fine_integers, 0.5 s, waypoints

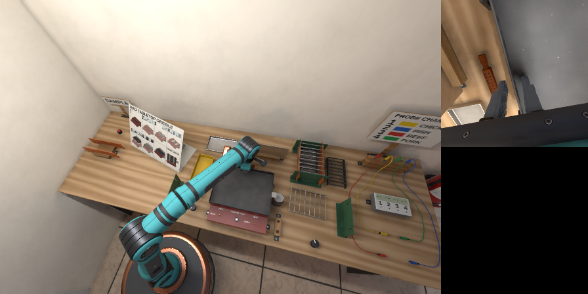R 691 -327 968, 0 0 -100, -99 -11 0, 24. Base. Camera 240 -417 1957, 46 24 -86, 35 -94 -7
69090,-32679,96812,-23416,20911,46,2385,0,0,0

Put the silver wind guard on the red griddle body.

73641,-36419,100563,-23411,20903,26,2385,0,-6,-1
